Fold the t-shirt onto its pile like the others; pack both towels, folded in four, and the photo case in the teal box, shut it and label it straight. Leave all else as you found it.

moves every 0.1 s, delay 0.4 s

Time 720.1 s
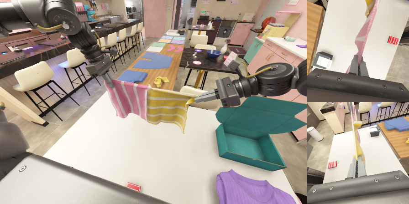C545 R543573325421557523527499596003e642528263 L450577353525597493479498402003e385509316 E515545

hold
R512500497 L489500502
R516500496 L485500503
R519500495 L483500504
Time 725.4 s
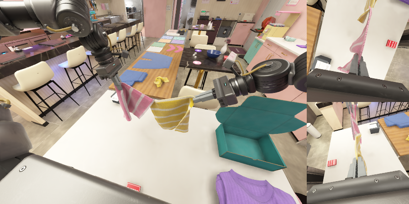C545 R542574325426563522528500596003e639524265 L461578349523597493479498402003e392507319 E515545

R501504497497500489500 L501504497501500503500
R502505496496500488500 L501505496501501503500
R503505496496500487500 L501505496501501504500
R503505495496500486500e476475508 L501505496501501504500
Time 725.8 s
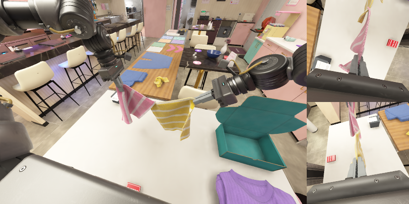C545 R542576324433572520528500596003e635519267 L463579347520598494479499402003e394506320 E515545

R503506495496500485500 L501506496501501504500
R503506495496500484500 L500506496501501504500
R503505495495500484500 L499506496501501504500
R504505495495500483500 L499507496502501504500
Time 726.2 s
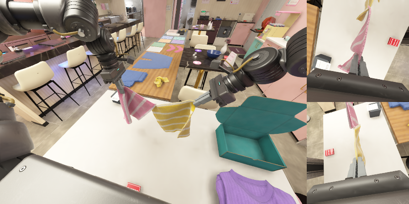C545 R543578323446583516528500596003e629511271 L464581346516599496478499402003e397506321 E515545

R505506494495500482500 L499508496502501505500
R504506494495500481500 L498507496502501505500e511494501
R505505494494500481500 L498507496501501505500
R505505494495500482500 L498507496501501505500
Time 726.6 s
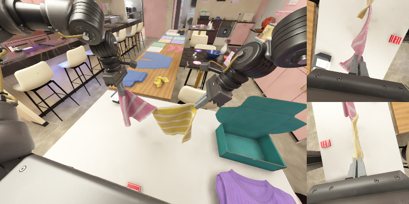C545 R544580321465593510528500596003e618502274 L464584345510599497477499403003e400505322 E515545

R503503496497500488500 L498505497
hold
hold
R501500499500500500500
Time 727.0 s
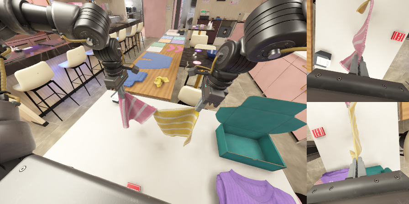C545 R546582319489599503528500596003e602494279 L463587343503600499476500403003e403503323 E515545

hold
hold
hold
hold
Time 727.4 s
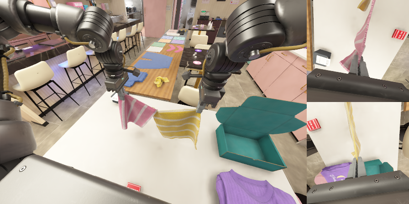C545 R547583318500600500528500596003e595492281 L463588342501600500476500403003e405503324 E515545

hold
hold
hold
hold
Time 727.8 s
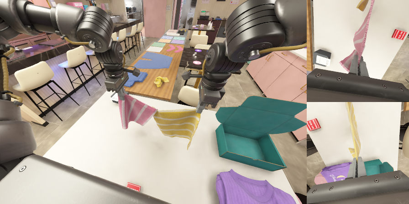C545 R547583318500600500528500596003e595492281 L463588342501600500476500403003e405503324 E515545

hold
hold
hold
hold
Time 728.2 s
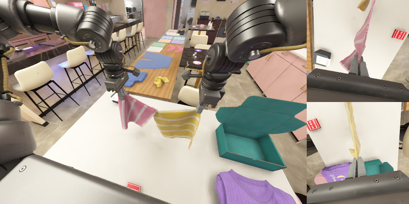C545 R547583318500600500528500596003e595492281 L463588342501600500476500403003e405503324 E515545

hold
hold
hold
hold
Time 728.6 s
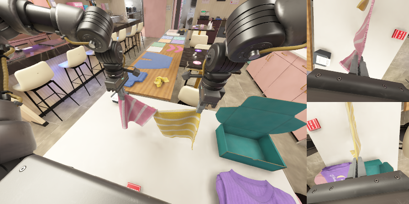C545 R547583318500600500528500596003e595492281 L463588342501600500476500403003e405503324 E515545

hold
hold
hold
hold
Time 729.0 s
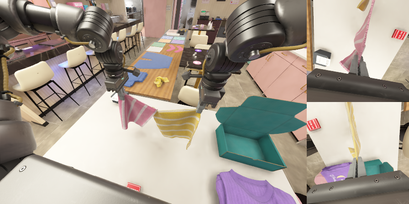C545 R547583318500600500528500596003e595492281 L463588342501600500476500403003e405503324 E515545

hold
hold
hold
hold
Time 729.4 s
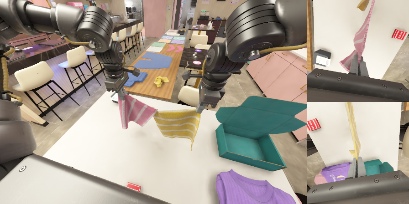C545 R547583318500600500528500596003e595492281 L463588342501600500476500403003e405503324 E515545

hold
hold
hold
hold
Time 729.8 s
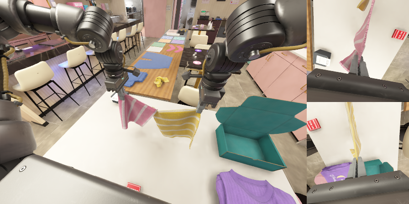C545 R547583318500600500528500596003e595492281 L463588342501600500476500403003e405503324 E515545

hold
hold
hold
hold
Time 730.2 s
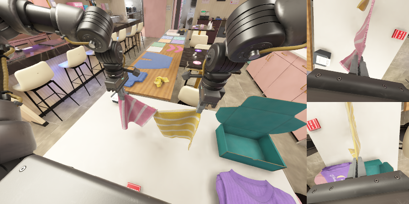C545 R547583318500600500528500596003e595492281 L463588342501600500476500403003e405503324 E515545

hold
hold
hold
hold
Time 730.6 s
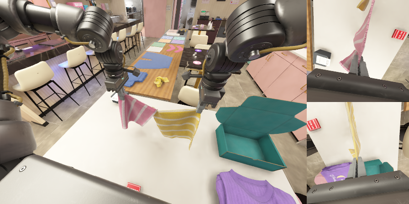C545 R547583318500600500528500596003e595492281 L463588342501600500476500403003e405503324 E515545

hold
hold
hold
hold
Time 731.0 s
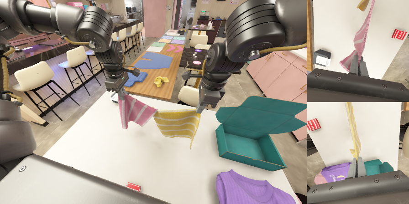C545 R547583318500600500528500596003e595492281 L463588342501600500476500403003e405503324 E515545

hold
hold
hold
hold
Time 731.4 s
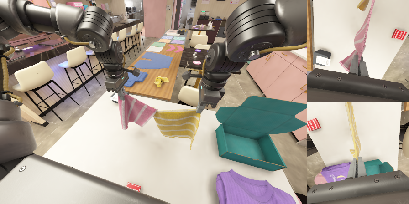C545 R547583318500600500528500596003e595492281 L463588342501600500476500403003e405503324 E515545

hold
hold
hold
hold
